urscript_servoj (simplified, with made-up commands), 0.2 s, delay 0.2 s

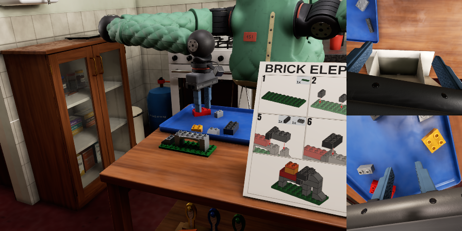R joints 93 31 -96 115 -90 85 2, 648 10 70, 1 0 -100, 99 -12 1, 39. L joints 146 76 -125 119 110 -101 41, 581 468 319, 0 0 -100, 0 100 0, 110. Torso joints 554. Camera 1479 537 400, -74 -58 -34, -60 80 -7
right: servoj([1.6235, 0.5326, -1.6708, 2.0137, -1.5794, 1.4800, 0.0332])
right: rq_move(164)
left: servoj([2.5462, 1.3199, -2.1903, 2.0757, 1.9169, -1.7557, 0.7161])
left: rq_move(0)
set_torso([0.554])

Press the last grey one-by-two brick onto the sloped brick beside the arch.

right: servoj([1.5991, 0.5246, -1.6801, 2.1693, -1.6136, 1.4816, 0.3082])
left: servoj([2.5454, 1.3192, -2.1904, 2.0752, 1.9165, -1.7550, 0.7159])
